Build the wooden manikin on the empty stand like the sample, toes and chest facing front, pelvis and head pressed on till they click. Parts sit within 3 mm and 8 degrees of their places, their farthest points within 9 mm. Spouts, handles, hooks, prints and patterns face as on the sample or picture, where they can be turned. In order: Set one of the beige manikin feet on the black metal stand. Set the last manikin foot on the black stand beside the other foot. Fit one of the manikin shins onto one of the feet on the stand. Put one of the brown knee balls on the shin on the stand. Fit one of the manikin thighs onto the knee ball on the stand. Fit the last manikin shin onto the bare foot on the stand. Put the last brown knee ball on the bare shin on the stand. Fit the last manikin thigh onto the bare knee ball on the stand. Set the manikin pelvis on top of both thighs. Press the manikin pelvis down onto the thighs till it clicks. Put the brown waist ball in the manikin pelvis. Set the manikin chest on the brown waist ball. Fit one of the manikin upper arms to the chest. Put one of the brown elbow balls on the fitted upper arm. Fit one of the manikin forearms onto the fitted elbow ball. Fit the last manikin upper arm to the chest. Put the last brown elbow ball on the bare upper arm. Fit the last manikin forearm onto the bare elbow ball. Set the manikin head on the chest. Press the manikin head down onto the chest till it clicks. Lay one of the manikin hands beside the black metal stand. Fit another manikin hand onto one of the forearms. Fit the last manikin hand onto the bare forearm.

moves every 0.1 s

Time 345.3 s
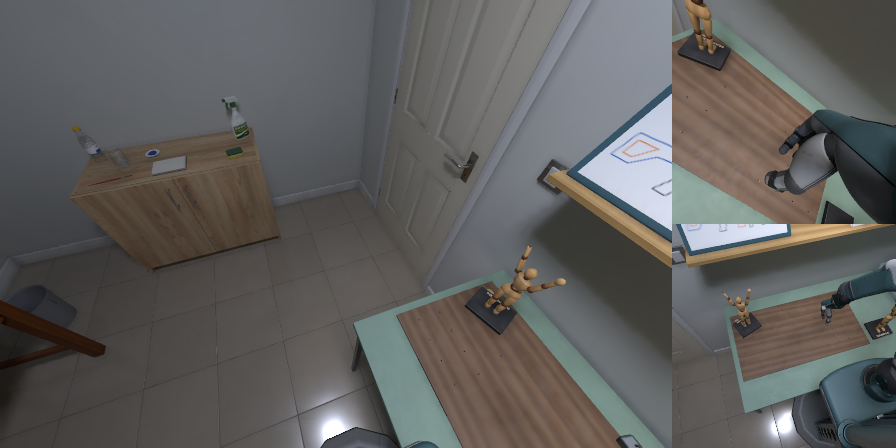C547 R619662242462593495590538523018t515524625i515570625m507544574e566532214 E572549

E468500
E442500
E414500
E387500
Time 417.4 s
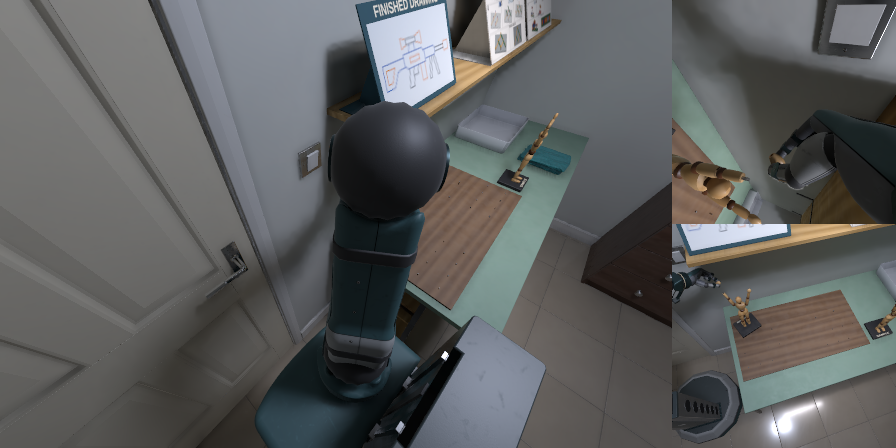C547 R533620415564558551438500578001t516534624i517557625m507545563e510529301 E454549

R504500507509496490500
R504501506509497490500
R504501505509497490500
R503502504509497490500
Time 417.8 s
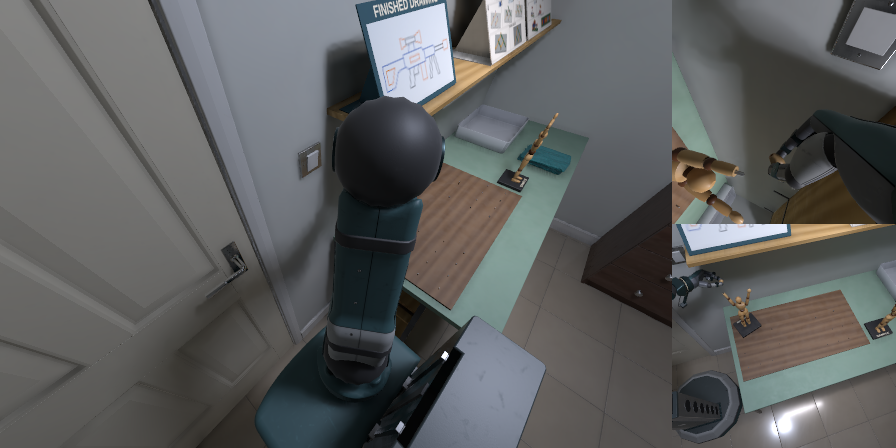C547 R535620418568543560434499575001t516534624i517557625m507545563e510531306 E454549

R503502503509498490500
R503502502509498490500
R503502500509499489500
R503501499509499489500
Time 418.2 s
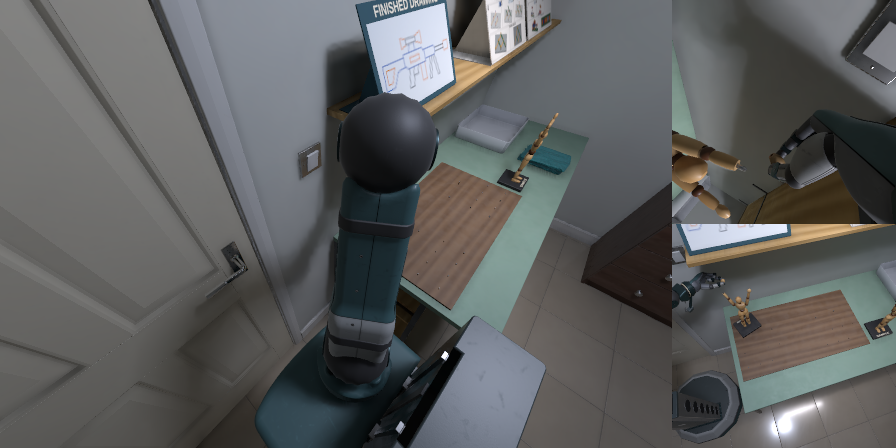C547 R536620419571522567431500573001t516534624i517557625m507545563e512533313 E454549

R503501498509499490500
R502502497509500490500
R502502496509500489500
R502502494509500489500
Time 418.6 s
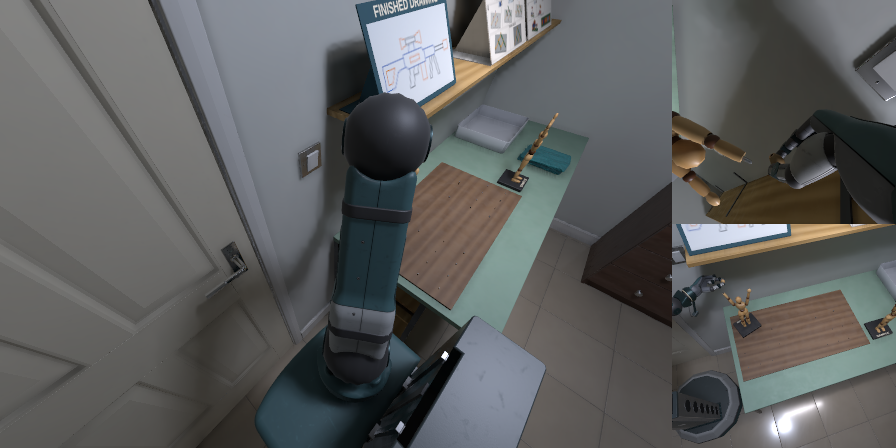C547 R537620418572504569431500572001t516534624i517557625m507545563e513536321 E454549

R501503492509501489500
R501503491509501489500
R501502490508501489500
R501502490508502489500
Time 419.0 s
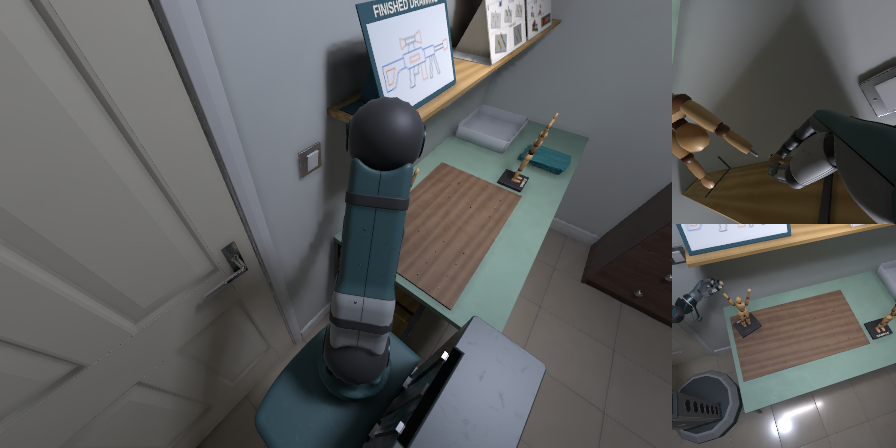C547 R538620414572482567432502573001t516534624i517557625m507545563e515540330 E454549

R501503490509502490500
R501503490509502490500
R502505493508502491500
R503509496506502493500
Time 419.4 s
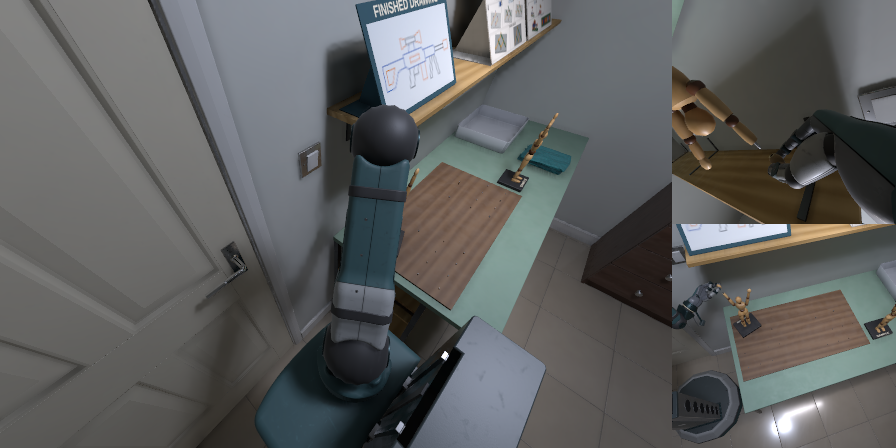C547 R538621410570464562435503576001t516534624i517557625m507545563e516547340 E454549

R503510498t502509497
R501505499501501499500
hold
R500500500
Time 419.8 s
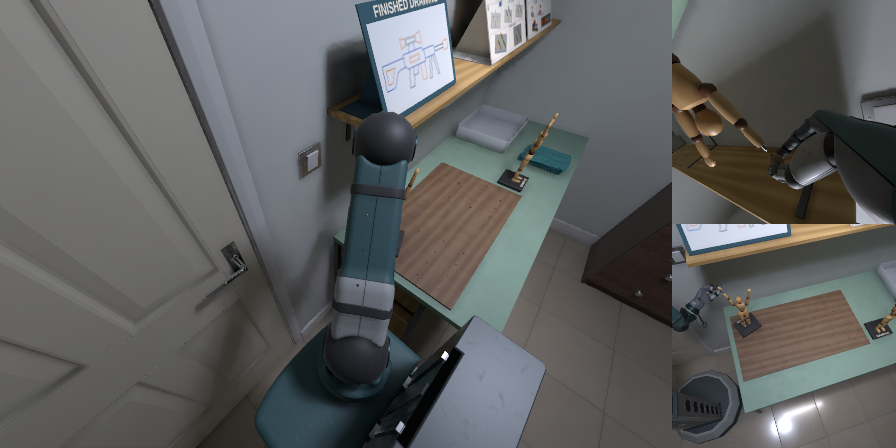C547 R538623409569460560436503577002t517534624i517557625m507545563e517551344 E454549

hold
R501501501500501499500
R501502501499501497500
R500504501498501496500
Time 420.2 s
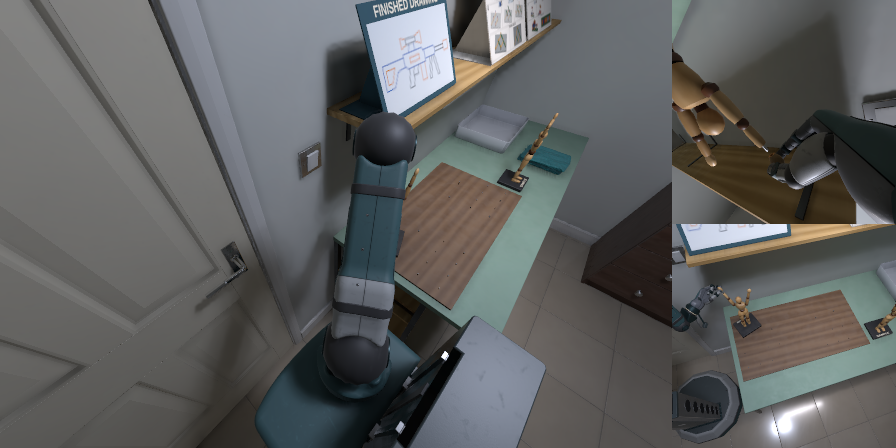C547 R539623410569459559436505577002t517534624i517557625m507545563e518552344 E454549

R500504501
R501503501
R501503500
R501503500
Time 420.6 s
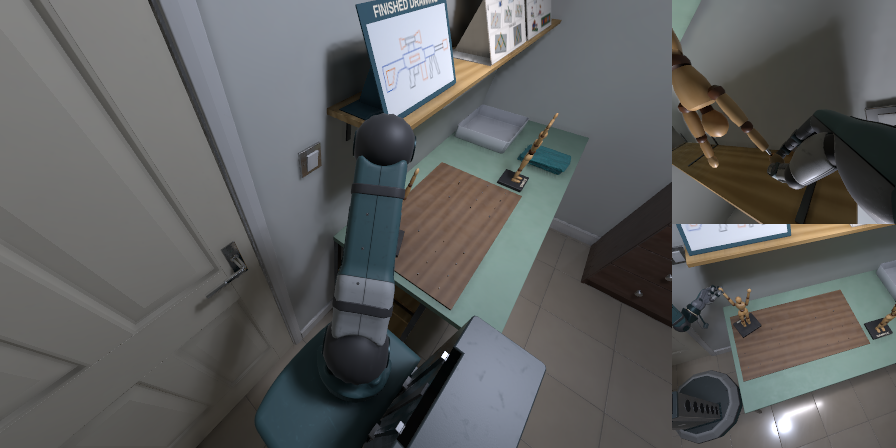C547 R539625410569458559437507577002t517534624i517557625m507545563e518553346 E454549

R501502500500500500500
R501502500
hold
R500501501
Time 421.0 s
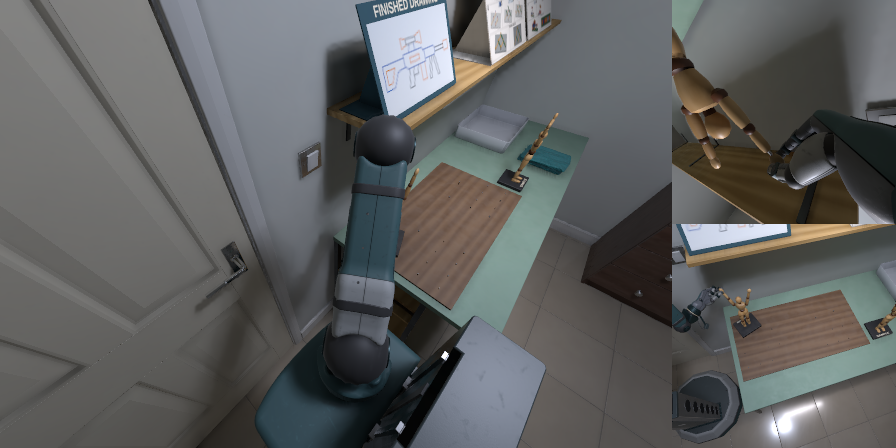C547 R539626410569458559437507578002t517534624i517557625m507545563e518554346 E454549

hold
R500500500
hold
hold
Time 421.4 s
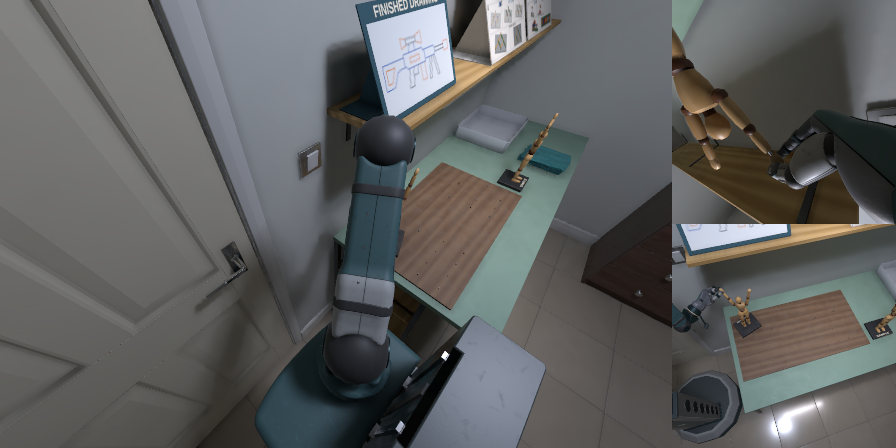C547 R539626410569458559437507578002t517534624i517557625m507545563e518554346 E454549

R500501500
R501503500
R501503500
R501503500501500500500
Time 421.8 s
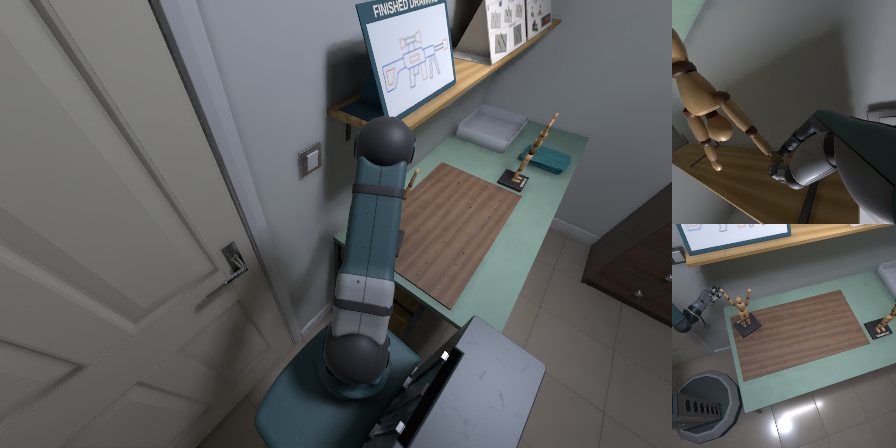C547 R539627410569458559437507578002t517534624i517557625m507545563e518554347 E454549

R501503500
R500503500500500500500
R500501500
R500500500
hold
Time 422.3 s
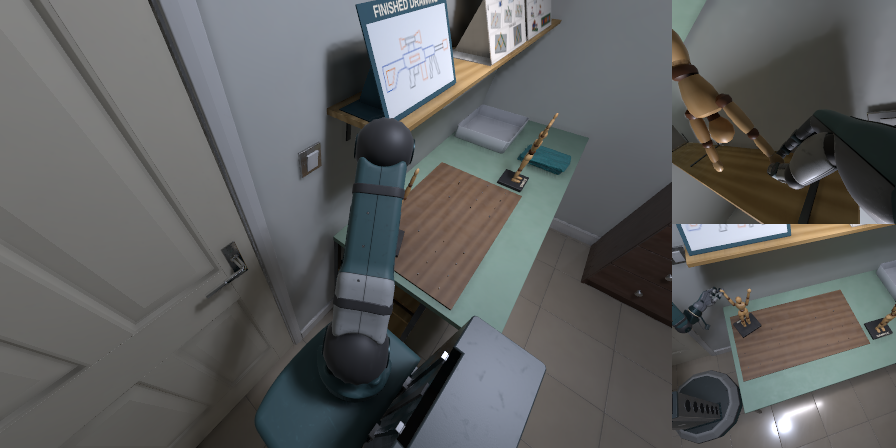C547 R540628410569458559437506578002t517534624i517557625m507545563e519556348 E454549

hold
R499500502499500499500
R497500504497500499500
R496500506497500499500
R497500505497500498500
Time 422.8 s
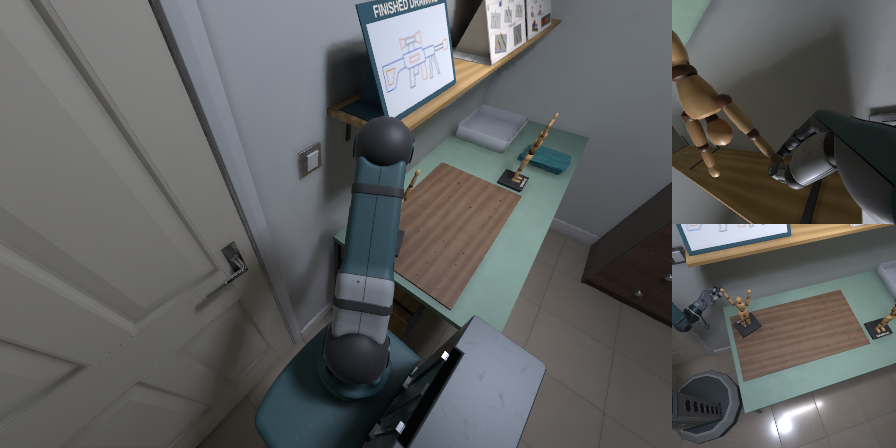C547 R539628412568459560437509577002t517534624i517557625m507545563e518555347 E454549

R498500504498500499500
hold
hold
Rt500509497i501490496
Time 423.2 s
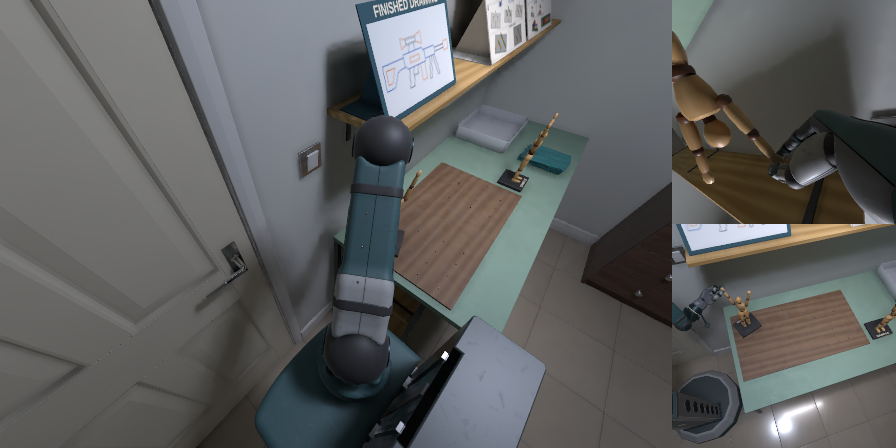C547 R538628413568459561437511577002t517534624i517557625m507545563e518554347 E454549

Rt500507498i501493497
Rt500503499i500498499
Rt500499500i500502500
Rt501497500i500503500
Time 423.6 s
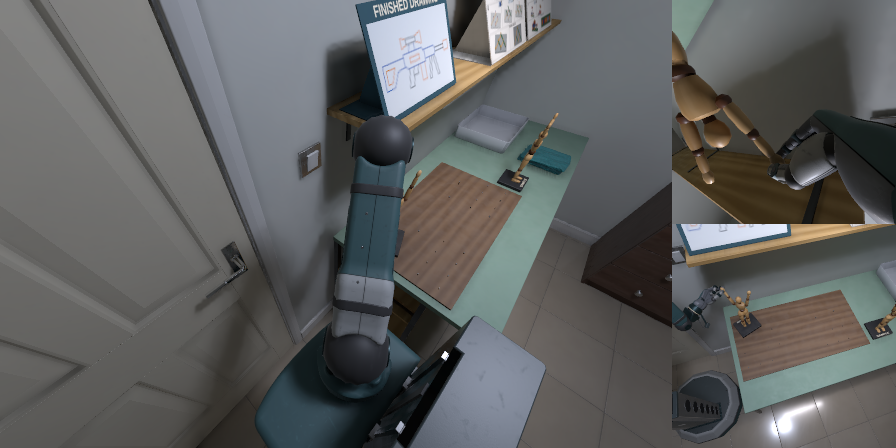C547 R538628413568459561437511577003t516533624i516558625m507545563e518554347 E454549

Rt501495500i500505500
Rt500489500i500512500m500498503
Rt499493500i499510500m500498505
Rt498496500m500499509
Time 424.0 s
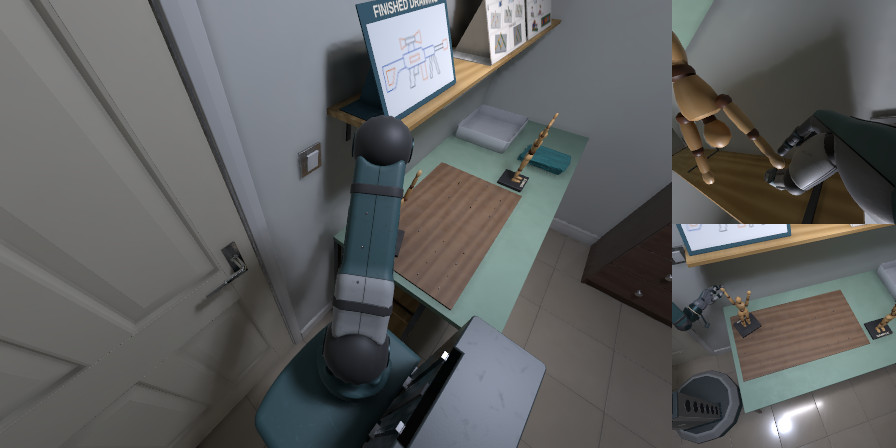C547 R538628413568459561437511577016t517524624i516568625m507543566e518554347 E454549

Rm500500506
Rm499501505
hold
Rm500500502
hold
Rm500500501
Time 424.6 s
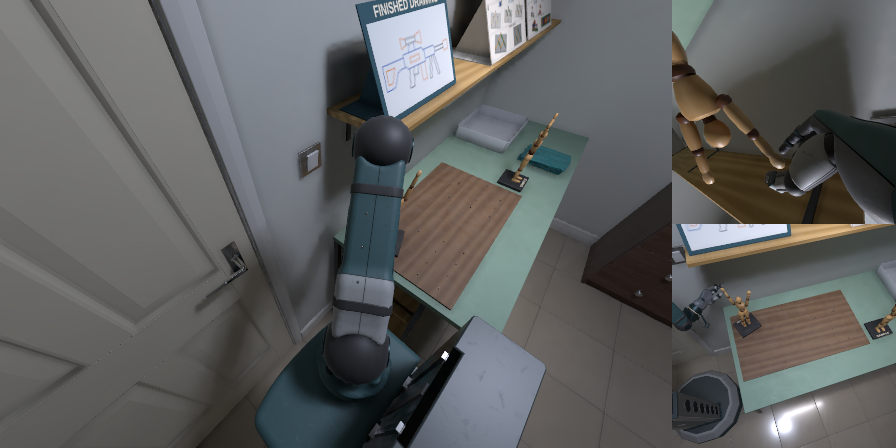C547 R538628413568459561437511577018t515524624i515571625m506543574e518554347 E454549

hold
R500498500
R500490500
R500480500
R501471500499500501500
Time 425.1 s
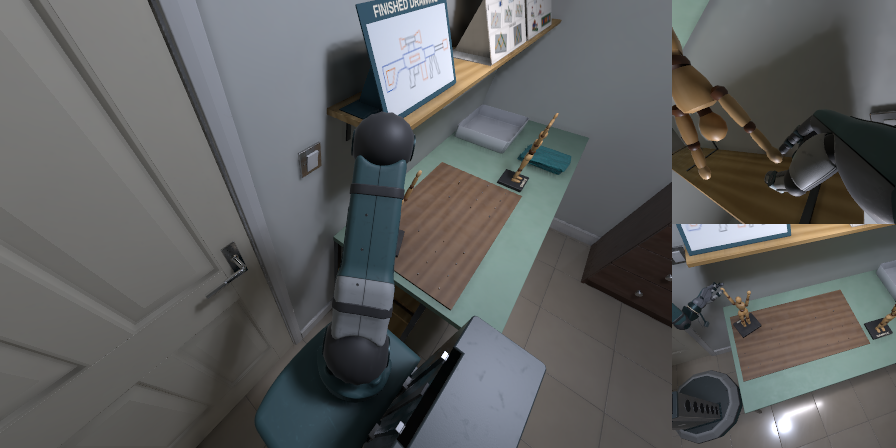C547 R538624413568459561437511577018t515524624i515571625m506543574e517550343 E454549

R503464501498500503500
R507456502496500506500
R510451504493500510500
R513456505491501513500
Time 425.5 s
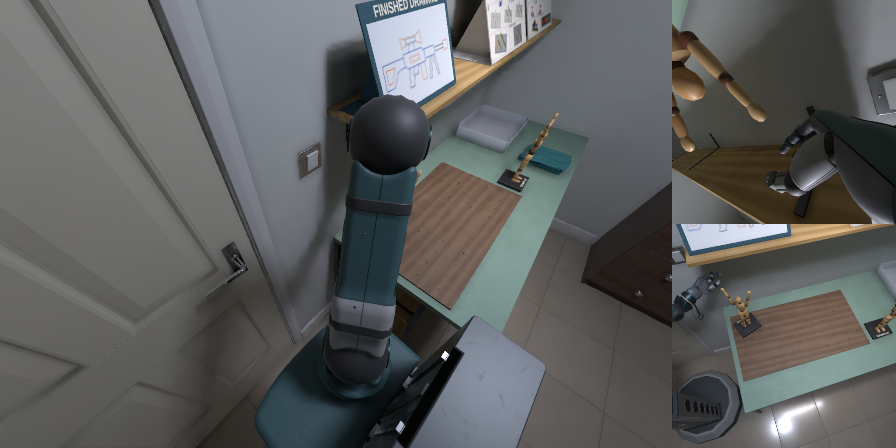C547 R541606414571469563437510577018t515524624i515571625m506543574e514536321 E454549

R515467505491502514500
R516481507490502515500
R515493508490503516500
R516502507491503516500
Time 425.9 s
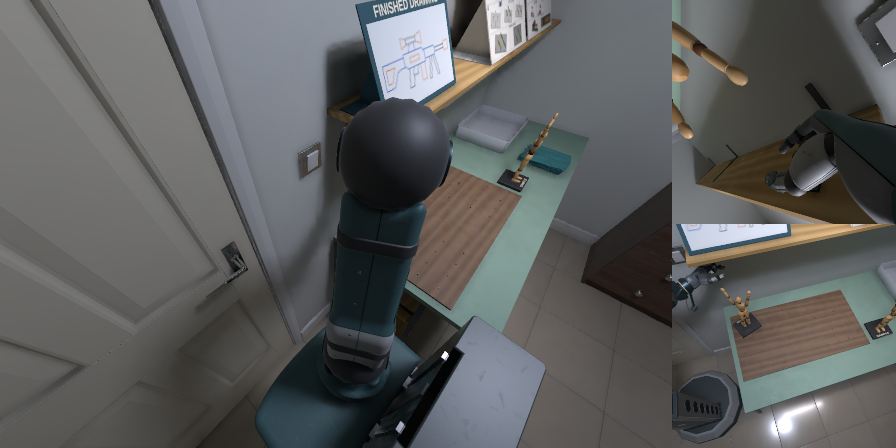C547 R548598417577493564437507577018t515524624i515571625m506543574e511530303 E454549

R516509507491504516500
R516514508491504516500
R516515507491505516500
R515515507492505516500
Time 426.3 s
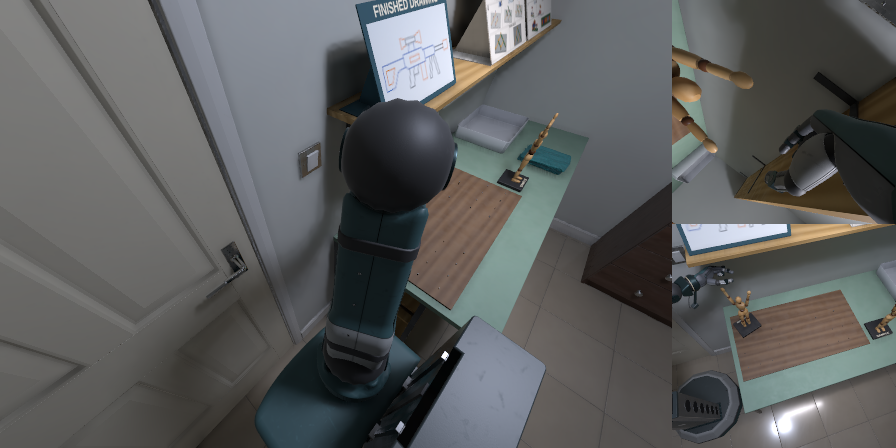C547 R555604420579520558441503581018t515524624i515571625m506543574e512530303 E454549

R515515507492506516500
R516515508492506515500
R515514508492506514500
R515513507493507514500
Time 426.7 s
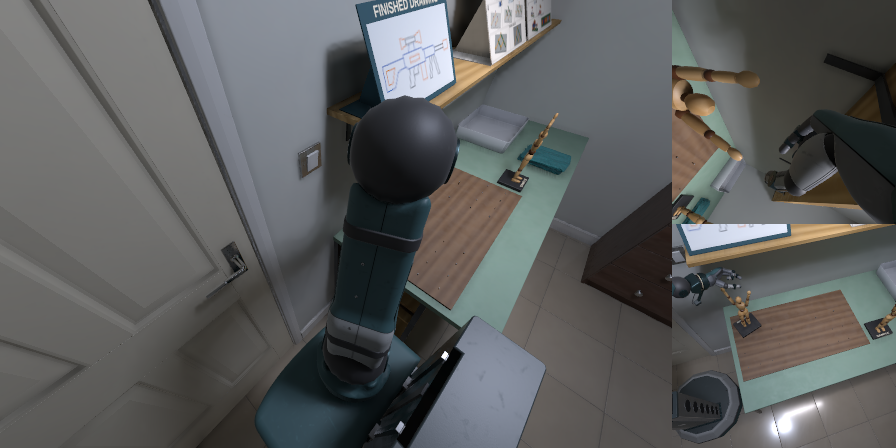C547 R561611423577543547448500585018t515524624i515571625m506543574e515531308 E454549

R515513507493507514500
R515514507493507513500
R515514507494508513500
R514513507494508512500
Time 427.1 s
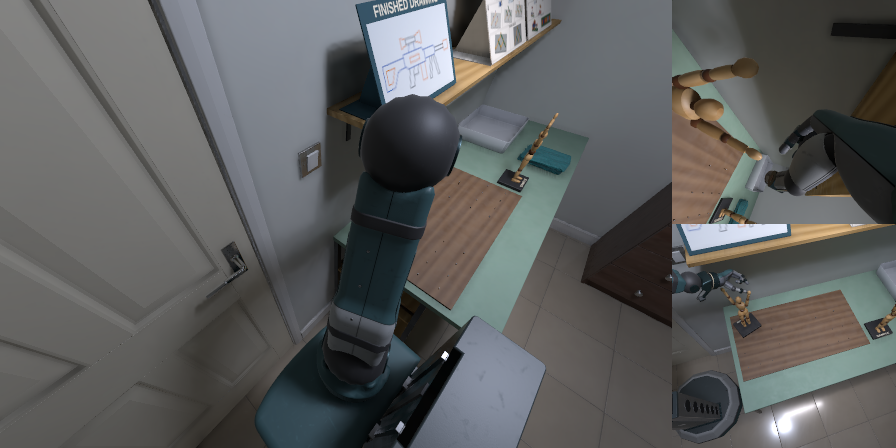C547 R567618425571562533458500591018t515524624i515571625m506543574e518533314 E454549

R513512507494507511500
R510510506495506509500
R508507504497505507500
hold
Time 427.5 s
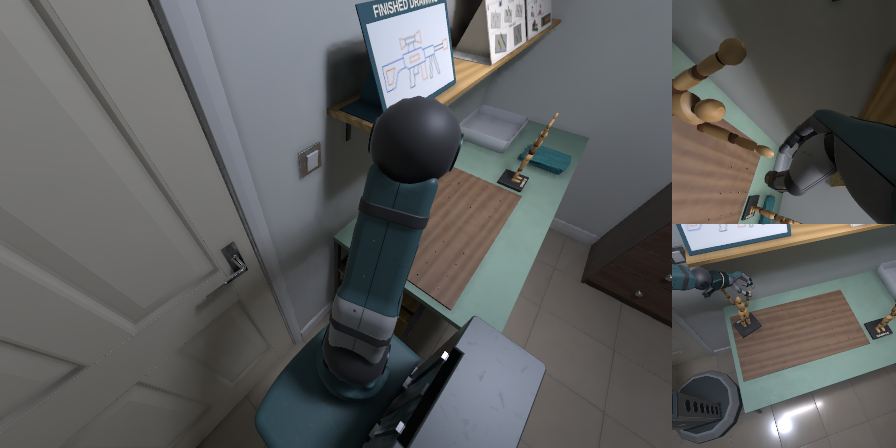C547 R571622427565573523466501594018t515524624i515571625m506543574e521536319 E454549

hold
R499500500500500500500
R500500500
R499501500
